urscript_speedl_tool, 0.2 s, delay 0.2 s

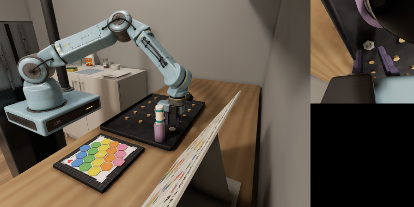R 80 362 645, 1 100 1, -88 0 48, 34. Base. Camera 1184, -1 39 92, 100 2 0

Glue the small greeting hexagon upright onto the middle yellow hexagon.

speedl(in_tool([0.004, 0.006, 0.027, 0.00, 0.00, -0.05]), a=5)
rq_move(134)
set_base([0.000, 0.000, 0.00])
